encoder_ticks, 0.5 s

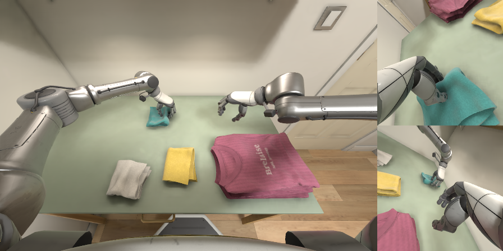R joints 74 82 -85 135 60 -27 31, 547 -174 918, 10 14 -98, 56 81 18, 45, tips 14 20 134, 24 82 135, 6 82 135, -11 83 132. L joints 69 44 -70 84 99 -62 -42, 687 133 783, 0 16 -99, -2 99 16, 28, tips 14 -25 134, 25 -68 136, 7 -70 135, -11 -68 132. Torso joints 633. Base. Head 0 49. Camera 134 -1 1328, 66 0 -76, 0 -100 0
2886,2979,1075,3586,2728,1737,2403,45,14,20,134,24,82,135,6,82,135,-11,83,132,2834,2550,1248,3001,3175,1345,1570,28,14,-25,134,25,-68,136,7,-70,135,-11,-68,132,633,0,0,2048,2048,2603

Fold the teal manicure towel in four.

2887,2978,1075,3586,2729,1736,2403,45,13,20,134,25,82,135,6,82,135,-11,83,132,2830,2556,1251,3000,3179,1343,1562,2,16,-34,134,25,-57,136,7,-60,136,-11,-58,132,632,0,0,2048,2046,2603
